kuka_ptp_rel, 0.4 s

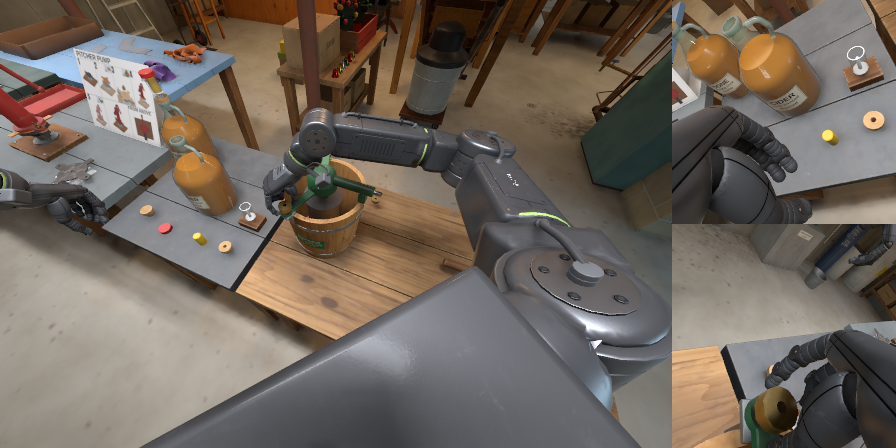R joints 68 44 -71 109 86 -62 -16, 471 -66 268, -1 0 -100, 25 97 0, 19, tips 1 16 105, 25 58 106, 5 38 58, -9 35 52, -18 34 47. L joints 109 58 -114 90 99 -59 5, 561 299 313, -22 8 -97, -88 42 23, 23, tips 13 -21 105, 18 -56 106, 4 -57 106, -11 -57 103, -23 -59 92. Torso joints 754. Base. Camera 118 -30 691, 50 -25 -83, -44 -90 0

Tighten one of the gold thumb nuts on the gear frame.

R: GRIP(0.0)
R: SET_thumb({thumb_x 10.9, thumb_y 15.0, thumb_z -0.8})
R: SET_index({index_x -8.9, index_y -16.0, index_z -3.8})
